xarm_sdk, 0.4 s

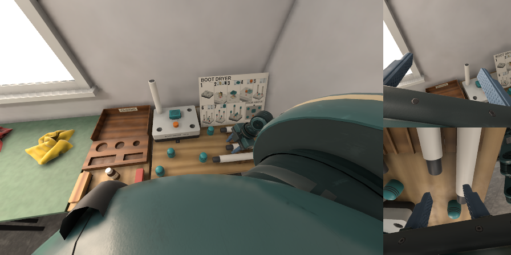R 274 -381 877, 21 20 -96, -95 26 -16, 52. L 424 144 1418, 80 -57 -18, -59 -71 -38, 110. Base. Head -32 50. Camera 94 -40 1419, 54 -33 -77, -52 -85 0
right.set_servo_cartesian([273.7, -381.2, 876.6, -170.6, 14.1, -103.1])
right.set_gripper_position(404)
left.set_servo_cartesian([423.6, 144.3, 1418.2, -115.1, -65.1, -102.4])
left.set_gripper_position(850)
base.move(0.0, 0.0, 0.0)
head.move(-31.6, 50.4)

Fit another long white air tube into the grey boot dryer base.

right.set_servo_cartesian([235.6, -398.6, 861.0, -179.2, 19.7, -114.2])
left.set_servo_cartesian([423.6, 144.3, 1418.1, -115.1, -65.1, -102.3])
